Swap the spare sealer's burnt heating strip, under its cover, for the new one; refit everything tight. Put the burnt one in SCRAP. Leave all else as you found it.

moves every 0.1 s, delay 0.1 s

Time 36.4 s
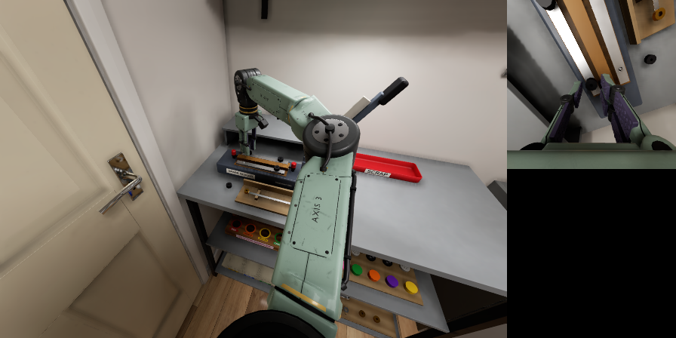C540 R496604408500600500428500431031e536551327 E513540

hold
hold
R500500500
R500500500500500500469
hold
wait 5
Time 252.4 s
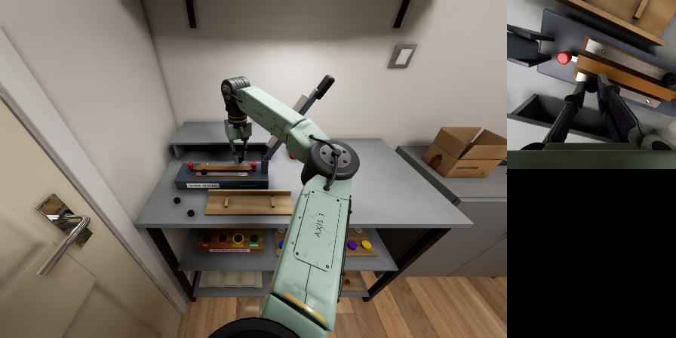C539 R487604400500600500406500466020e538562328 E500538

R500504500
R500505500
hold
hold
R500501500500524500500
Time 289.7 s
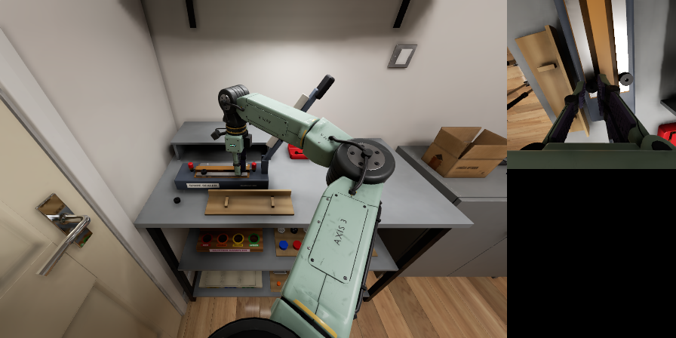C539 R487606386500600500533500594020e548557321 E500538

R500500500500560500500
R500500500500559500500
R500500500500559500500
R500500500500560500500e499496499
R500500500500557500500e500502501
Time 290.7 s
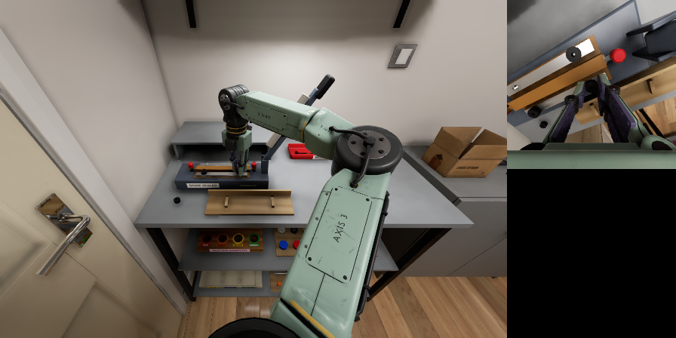C539 R487606386500600500585500447020e547550318 E500538

R500500500500522500500
R500500500500536500500
R500500500500551500500e498495499
R500500500500558500500e500503501
R500500500500558500500
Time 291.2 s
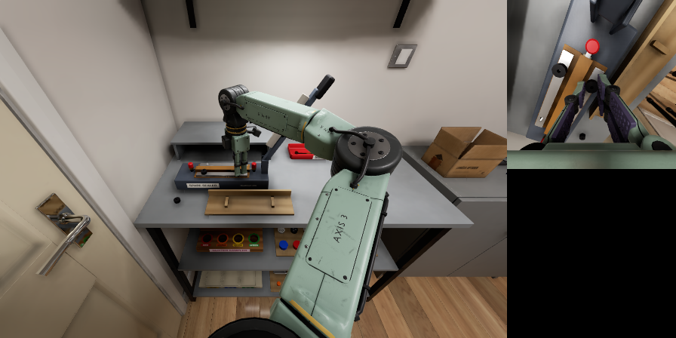C539 R487606386500600500537500407020e547550318 E500538

R500500500500560500500
R500500500500556500500
R500500500500536500500
R500500500500514500500
hold
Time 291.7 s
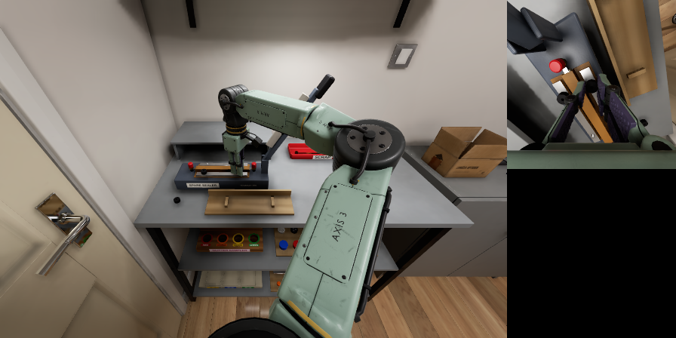C539 R487606386500600500454500411020e546546317 E500538

hold
R500500500500500500510
R500500500500500500509
hold
hold
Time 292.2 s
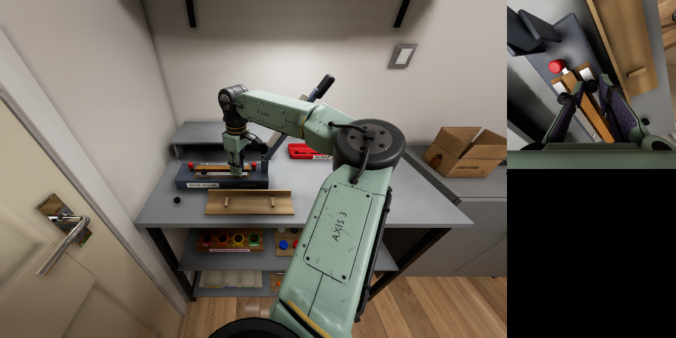C539 R487606386500600500453500412029e546546317 E500538

R500500501500496500500
R500500501500477500500
R500500500500456500500e504514505
R500500499500445500500
R500500500500444500500
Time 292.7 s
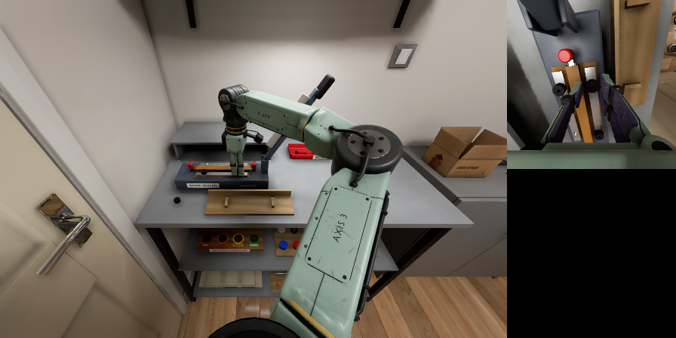C539 R487606386500600500506500400029e547551319 E500538

R499500500500444500500
R499500500500444500500
R500500500500443500500
R500501500500444500500
R500500500500442500500
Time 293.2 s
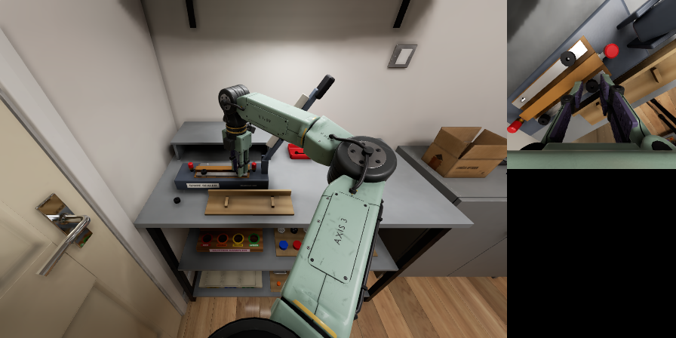C539 R487606386500600500584500445029e548556320 E500538

R500500499500442500500
R500500499500444500500
R500501500500443500500
R500500500500444500500
R500500500500443500500
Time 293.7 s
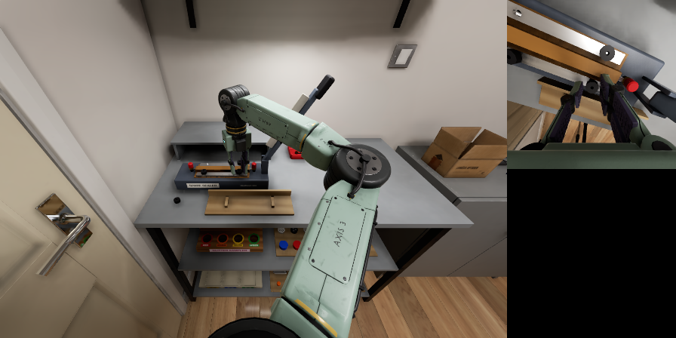C539 R487606386500600500583500555029e548561322 E500538

R500500500500444500500e500501500
R500500500500444500500e500497499
R501500499501443500500
R500500500500444500500
R500500500500443500500
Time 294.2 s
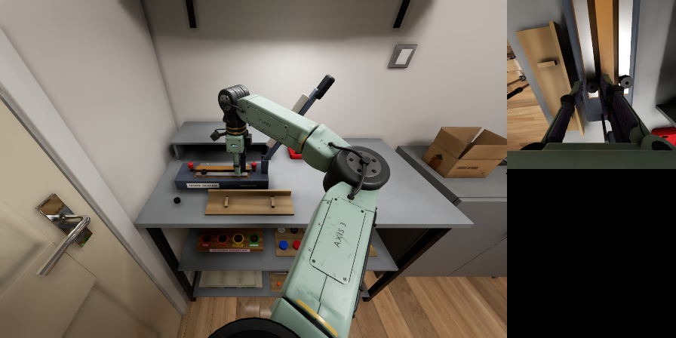C539 R487606386500600500495500600029e548563322 E500538

R500500500500443500500e500496499
R501500500500443500500e500492498
R501500501500443500500
R500501501500444500500
R500501500500446500500
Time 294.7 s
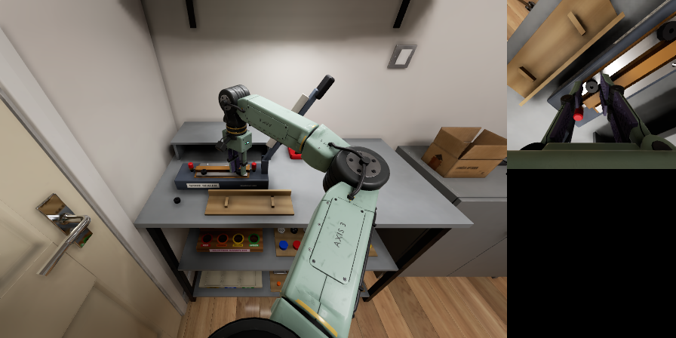C539 R487606386500600500411500545029e548563322 E500538

R500499500500467500500
R500499500500487500500
R500500500
hold
R500500500500501500485
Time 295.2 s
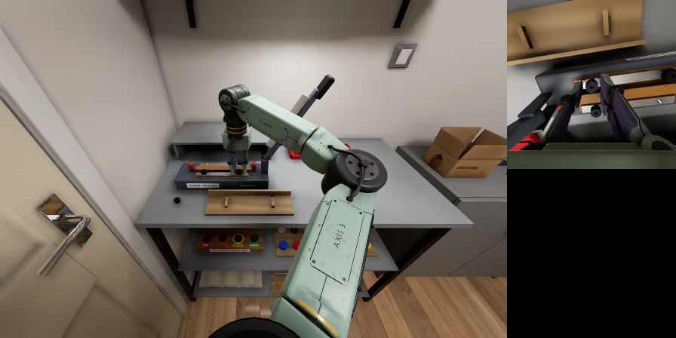C539 R487606386500600500401500516029e548564322 E500538

hold
hold
hold
hold
hold
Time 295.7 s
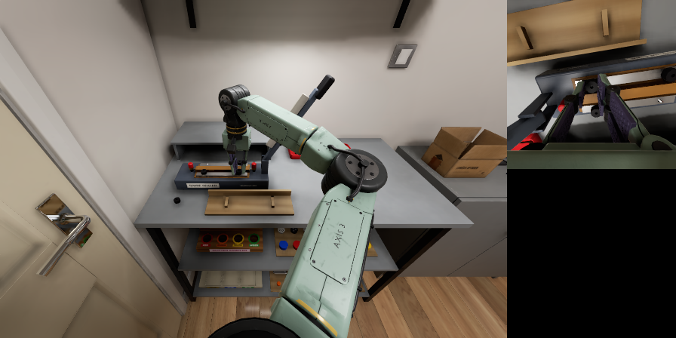C539 R487606386500600500401500517020e548564322 E500538

R500500500500504500492
R500500500500523500500e500483495
R500500499500544500500
R500500499500555500500
R500500499500556500500
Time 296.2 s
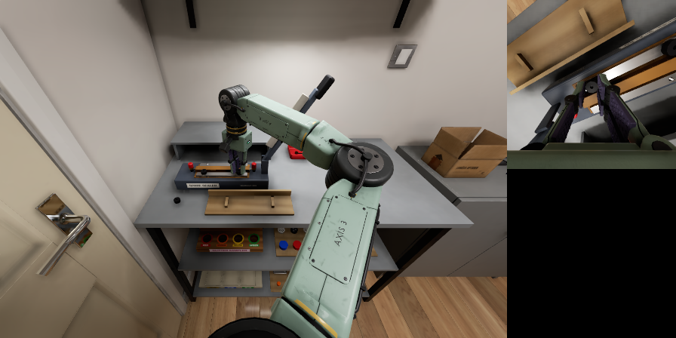C539 R487606386500600500418500557020e548559321 E500538

R499500500500556500500
R499500500500557500500e499495499
R499500500500557500500
R499500500500556500500
R499500500500557500500
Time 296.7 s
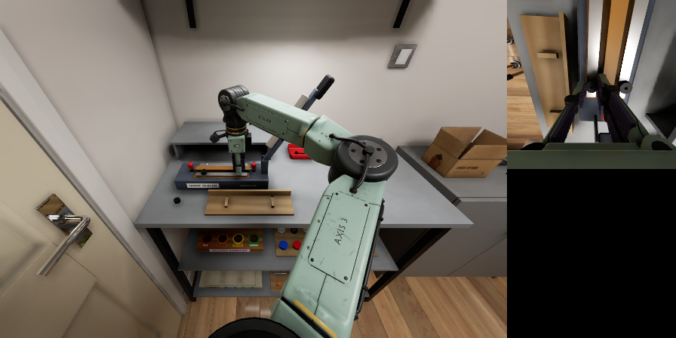C539 R487606386500600500519500598020e548554320 E500538

R499500500500556500500
R499500500500556500500
R499500500500557501500e499495498
R499500501500557501500e501506502
R499500501500557500500
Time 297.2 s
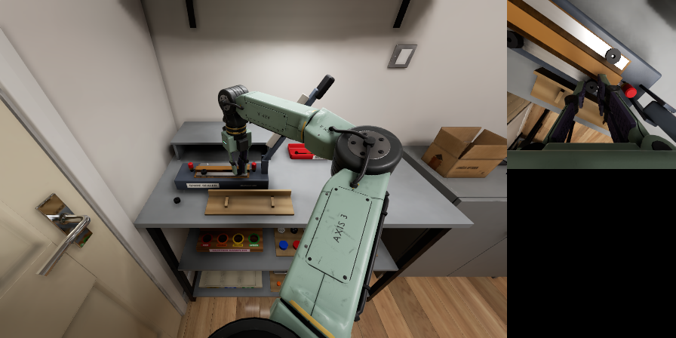C539 R487606386500600500594500534020e547551319 E500538

R499500501500557500500e500500500
R500500501500557500500e501505501
R500500501500557500500
R500500501500557500500e500498499
R500500501500556500500e501503501
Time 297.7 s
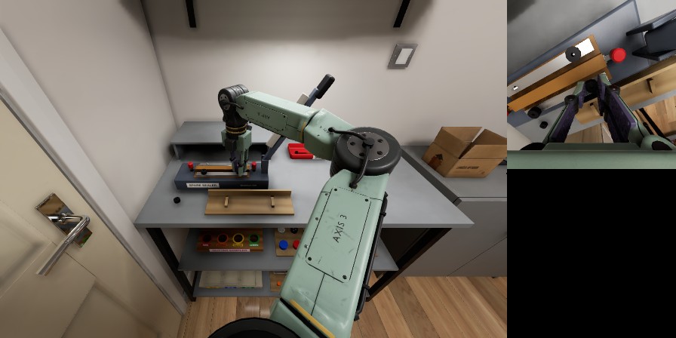C539 R487606386500600500576500435020e547550319 E500538

R500500500500556500500
R500500500500557500500e501501500
R500500500500554500500e501505502
R500500500500541500500
R500500500500528500500
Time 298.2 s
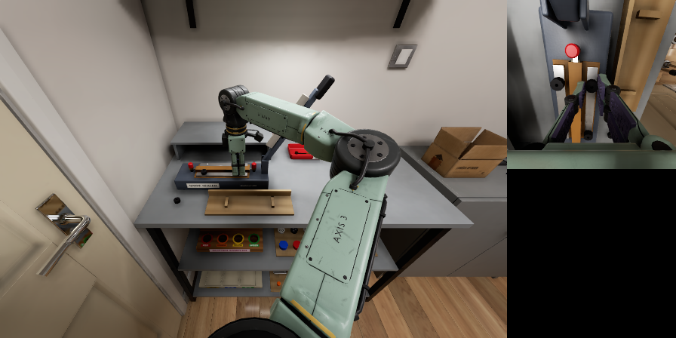C539 R487606386500600500492500400020e547551319 E500538

R500500500500521500500
R500500500500519500500
R500500500500519500500
R500500500500517500500
R500500500500511500500
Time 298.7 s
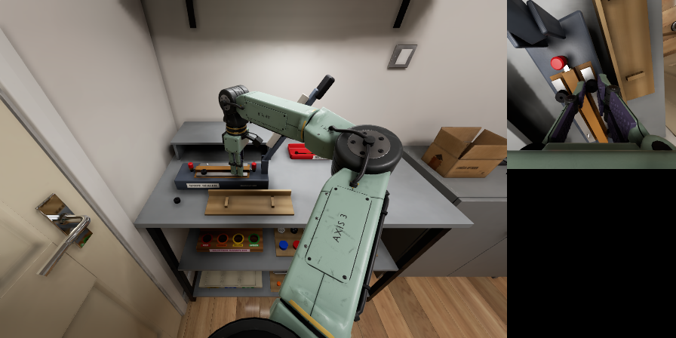C539 R487606386500600500457500410020e547549318 E500538

hold
hold
R500500500500500500510
R500500500500500500509
hold
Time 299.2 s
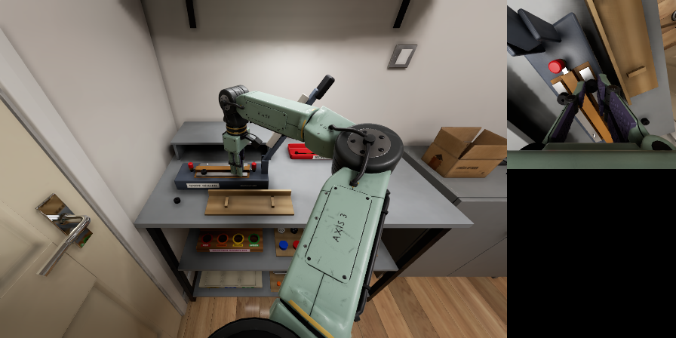C539 R487606386500600500453500412024e546548318 E500538

hold
R500500500500496500500
R500500500500476500500
R500500500500456500500
R500500500500446500500
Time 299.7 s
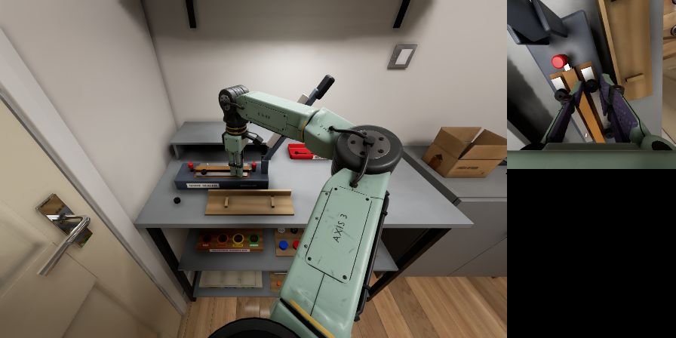C539 R487606386500600500485500401029e547550319 E500538

R499500500500443500500
R499500500500443500500
R500501500500444500500e502514504
R500501500501443500500
R500500500500442500500
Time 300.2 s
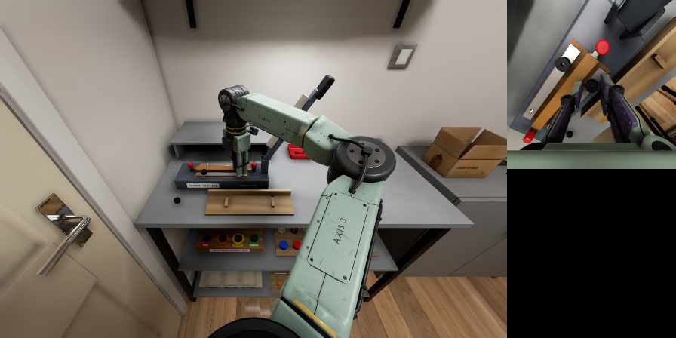C539 R487606386500600500571500429029e548556320 E500538

R500500500500443500500
R500500500500445500500
R500500499500443500500
R500500499500444500500
R500500500500443500500
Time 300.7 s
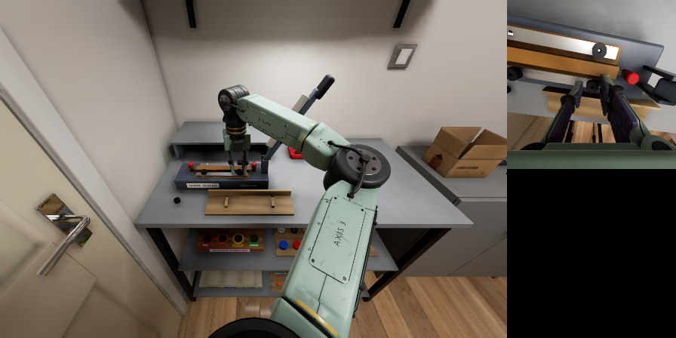C539 R487606386500600500593500536029e548561322 E500538

R500500500500442500500e500501500
R500500500500444500500e500497499
R501500500500443500500
R501500500500444500500
R500501500500444500500
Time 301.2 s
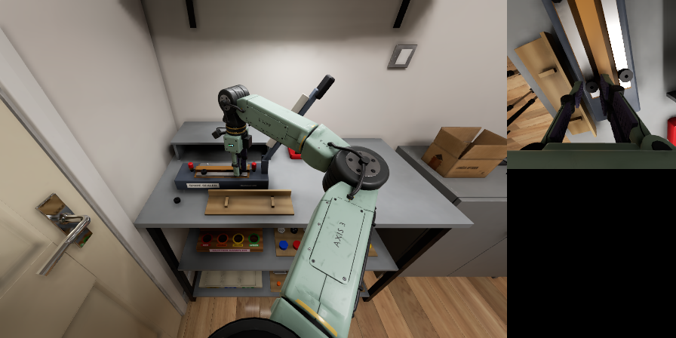C539 R487606386500600500515500599029e548563322 E500538

R500500500500443500500e501496498
R500500500500444500500e500492498
R501499500500444500500
R500500500500444500500
R500501501500443500500
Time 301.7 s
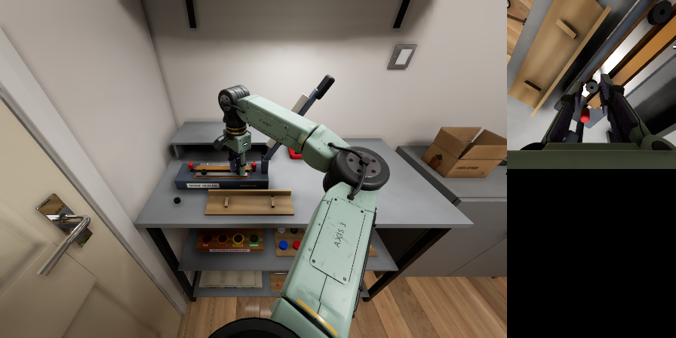C539 R487606386500600500422500563029e549563322 E500538

R500500500500447500500e500494498
R500500500500467500500
R501499500500488500500
hold
hold
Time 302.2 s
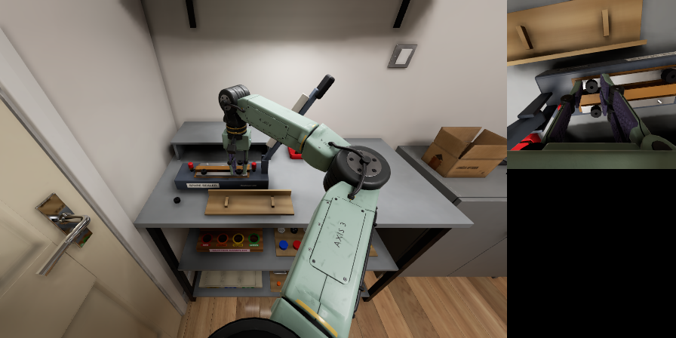C539 R487606386500600500401500516029e548561322 E500538

R500500500500501500471
hold
hold
hold
hold
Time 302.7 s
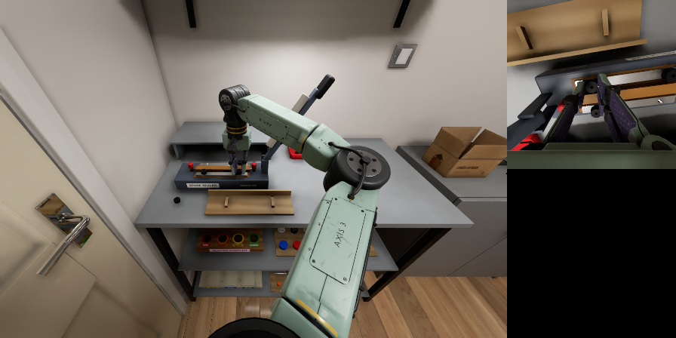C539 R487606386500600500401500517020e548561322 E500538

hold
hold
hold
R500500500500504500500
R500500500500523500500
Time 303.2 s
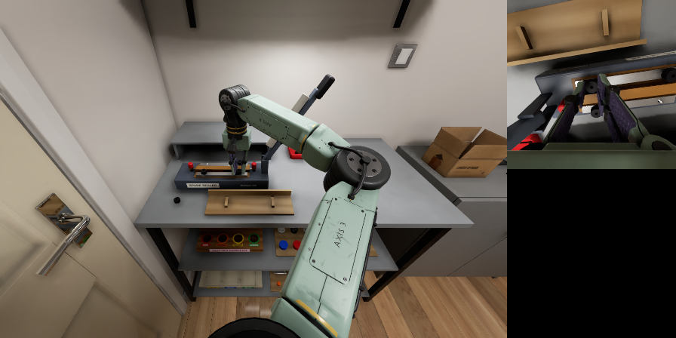C539 R487606386500600500402500519020e549561322 E500538

R500500499500544500500
R499500499500555500500
R499500499500557500500
R499500500500558500500
R499500500500558500500
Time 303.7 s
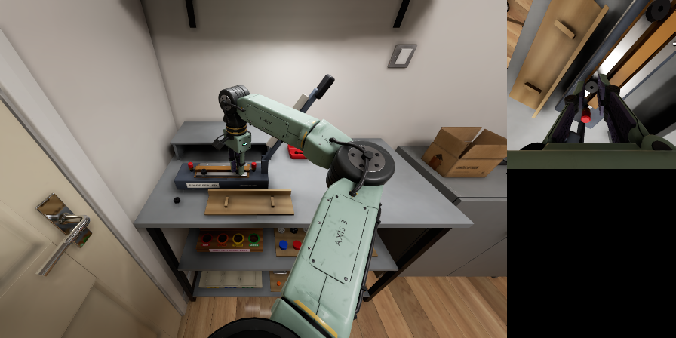C539 R487606386500600500459500591020e548557320 E500538

R499500500500557500500
R499500500500558500500e497485496
R499500500500556500500
R499500500499556500500
R499500500500558500500e500501501
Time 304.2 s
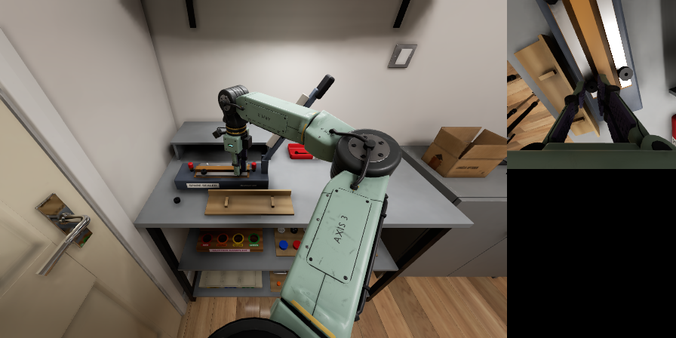C539 R487606386500600500550500587020e547551319 E500538

R499500500500557500500
R499500500500558501500e500500500
R499500501500558500500e500503501
R499500501500557500500
R500500501500557500500e500500500
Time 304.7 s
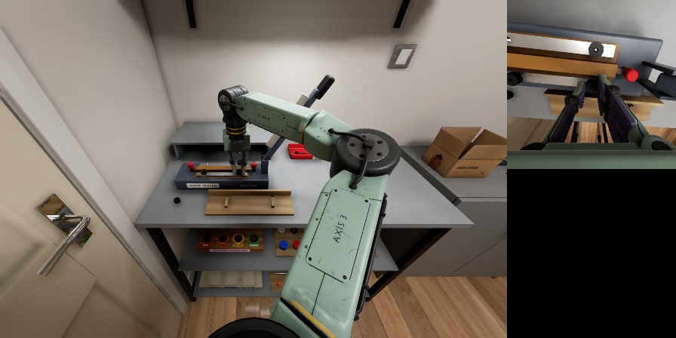C539 R487607386500600500600500499020e547551319 E500538

R500500501500558500500e501503500
R500500500500558500500
R500500500500558500500e501500499
R500500500500554500500e501503501
R500500500500535500500
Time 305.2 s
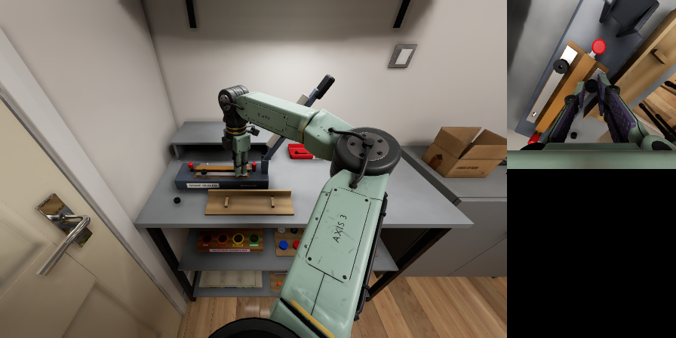C539 R487606386500600500548500412020e547551319 E500538

R500500500500513500500
hold
hold
R500500500500516500500
R500500500500531500500
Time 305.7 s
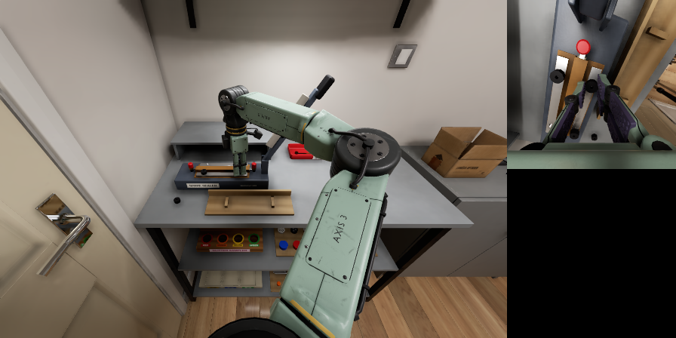C539 R487606386500600500521500402020e547550319 E500538

R500500500500537500500
R500500500500535500500
R499500500500523500500
R499500500
hold
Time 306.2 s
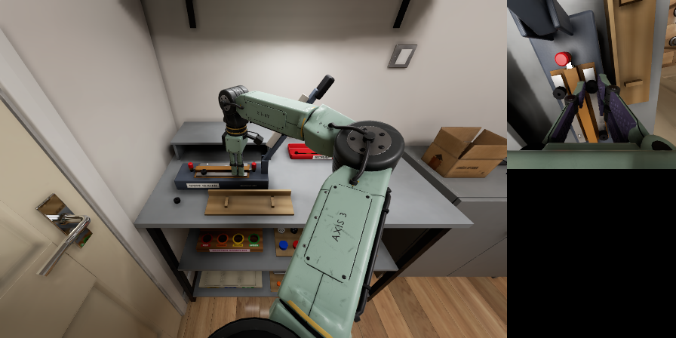C539 R487606386500600500475500403020e546547318 E500538

hold
R499500500500515500500
R499500500500527500500
R500500500500521500500
hold
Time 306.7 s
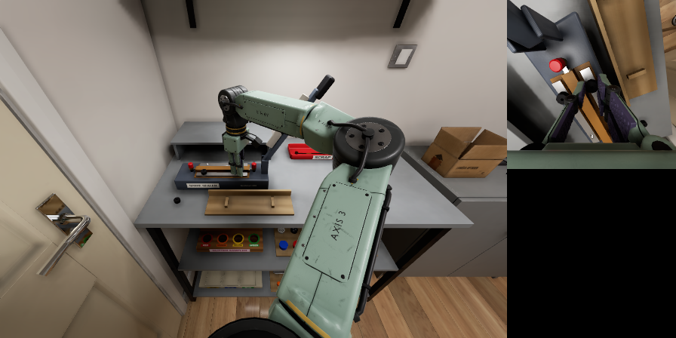C539 R487607386501600500454500411020e545545317 E500538

hold
R500500500500501500511
hold
hold
hold
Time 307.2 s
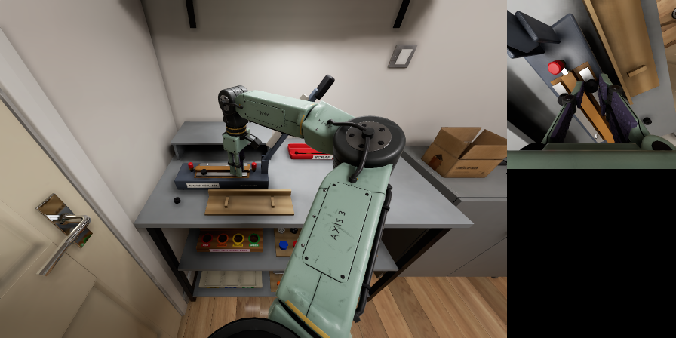C539 R487606386500600500451500413029e545545317 E500538

R500498500
R499488500e500500500
R496479499500496500500e500504502
R484481494500480500500e496509507
R471488489500462500500e491510510
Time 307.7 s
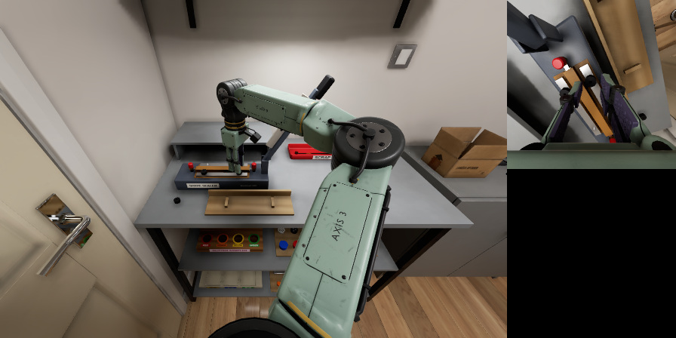C539 R484600385500600500462500408031e544546318 E500538

R463497487500452500500
R461503486500449500500
R462505486500449500500
R462505485500448500500
R461506485500448500500
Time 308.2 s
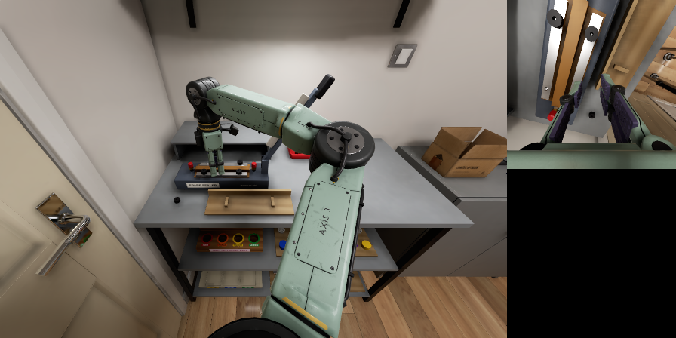C539 R464600378500600500551500414031e536551325 E500538

R461506486500449500500
R462506486500449500500
R461505486500448500500e475506511
R461506486499448500500
R463509486500448500500
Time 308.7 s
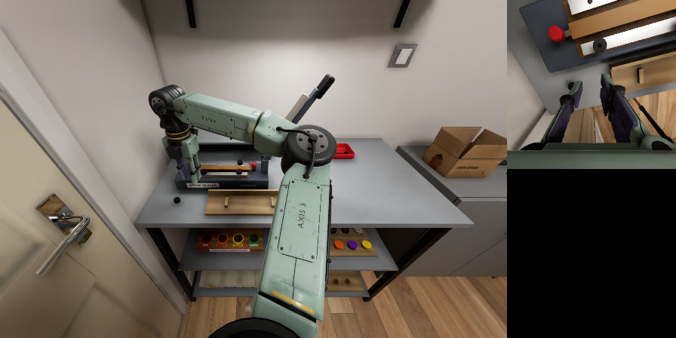C539 R443603370501600500600499492031e523556332 E500538

R468518488500449501500
R475526490500450501500
R485529495500459500500
R494527498500470500500
R499516500500484501500
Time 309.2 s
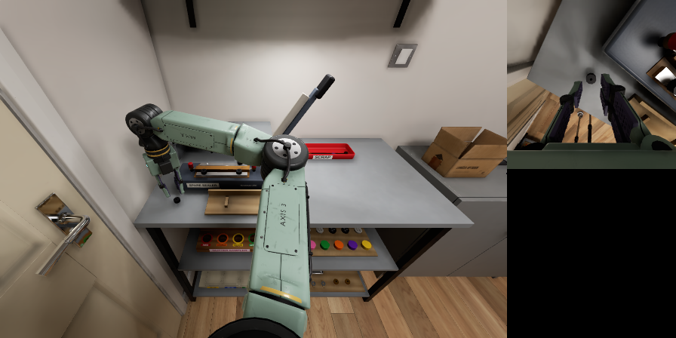C539 R432615366501600500578499563031e516563336 E500538

R501505500500495501500
hold
hold
R500505500
R500510500
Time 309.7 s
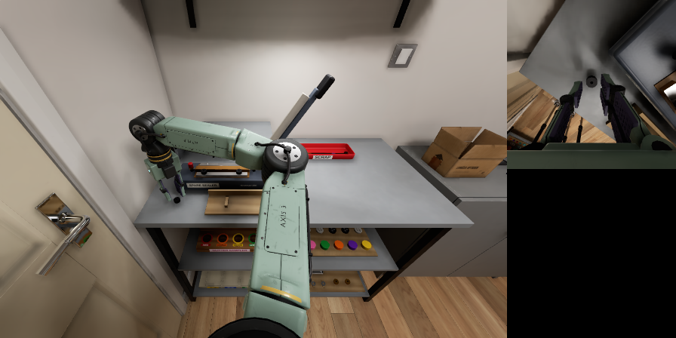C539 R432617366500600500572500569031e517566336 E500538

R500513500
R500512500
hold
R500502500
hold
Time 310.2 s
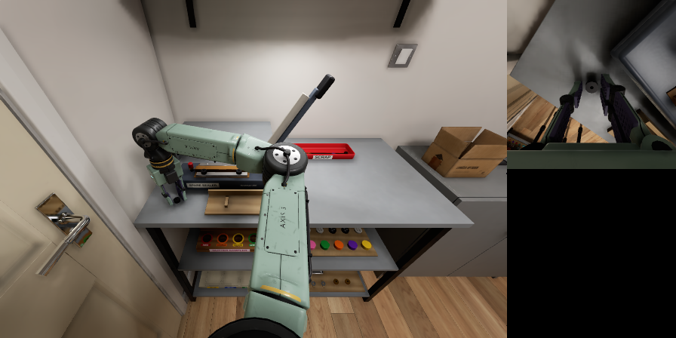C539 R432622366500600500572500569031e517568336 E500538

hold
R500500500500500500484
hold
hold
hold
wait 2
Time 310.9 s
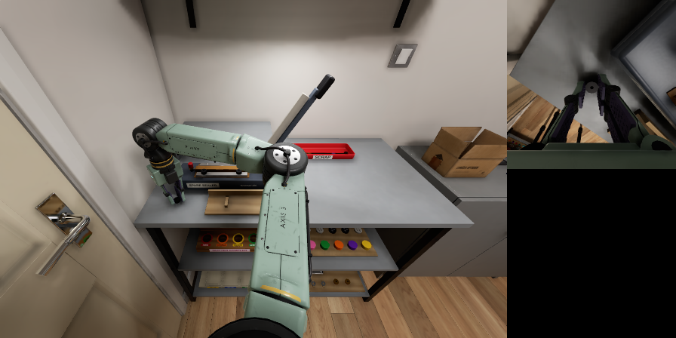C539 R432622366500600500572500569020e517568336 E500538

R500493500500494500494
R500481500500483500500
R500470500500469500500
R500464500500456500500
R501460503500448500500
